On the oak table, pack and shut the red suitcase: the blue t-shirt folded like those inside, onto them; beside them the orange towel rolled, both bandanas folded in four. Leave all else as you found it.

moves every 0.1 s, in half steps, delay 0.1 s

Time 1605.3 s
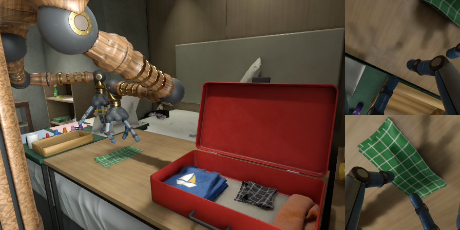C514 R421597538500600499562501579050t500465679i646500658m500535679r354500657e494527464 L387584587500600499559500419031t500525679i646500658m500475679r354500658e289510553

hold
hold
R498504498
R498510500
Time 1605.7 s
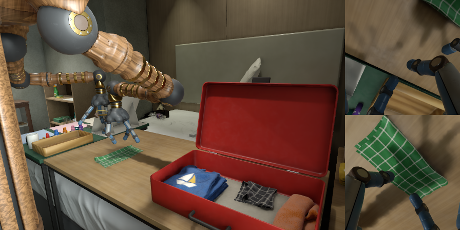C514 R421598538501600499563500578050t500465679i646500658m500535679r354500657e494527464 L387584587500600500559500419031t500525679i646500658m500475679r354500658e289510553

R496520500
R496526502502500502500
R494532502e490510500
R496536500e490510502
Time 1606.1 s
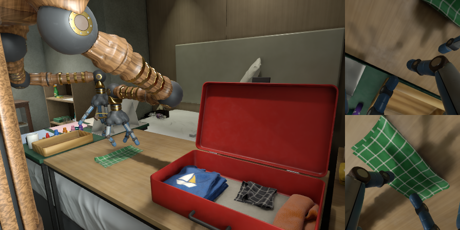C514 R420603539500600500563500578050t500465679i646500658m500535679r354500657e492529464 L387584587500600500559500419031t500525679i646500658m500475679r354500658e289510553

R496538500e488514499
R496538498e488516497
R498534498
R500528498
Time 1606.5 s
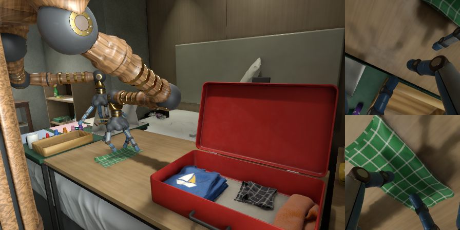C514 R419612540500600500563500578050t500465679i646500658m500535679r354500657e490532463 L387584587500600500559500419031t500525679i646500658m500475679r354500658e289510553

R502522498
R500514498
R500506498
hold
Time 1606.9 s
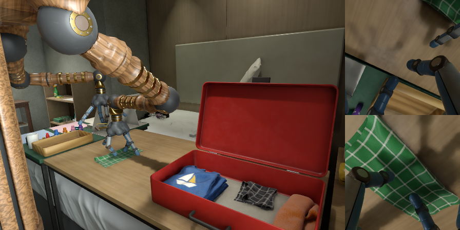C514 R419617540500600500563500578050t500465679i646500658m500535679r354500657e489534463 L387584587500600500559500419031t500525679i646500658m500475679r354500658e289510553

hold
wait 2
R500500498
R500502498
hold
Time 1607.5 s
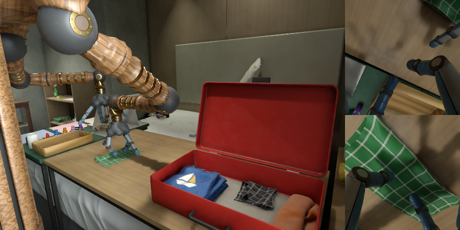C514 R420617540500600500563500578050t500465679i646500658m500535679r354500657e489534463 L387584587500600500559500419031t500525679i646500658m500475679r354500658e289510553

R500500496
R500500496
hold
R500500498
hold
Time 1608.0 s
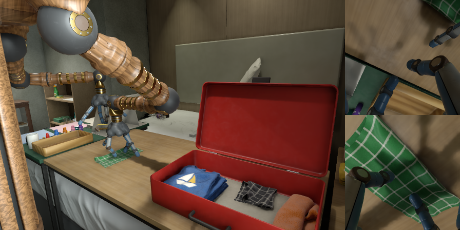C514 R420618540500600500563500578050t500465679i646500658m500535679r354500657e489534463 L387584587500600500559500419031t500525679i646500658m500475679r354500658e289510553

hold
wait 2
R500500498
R500502498
hold
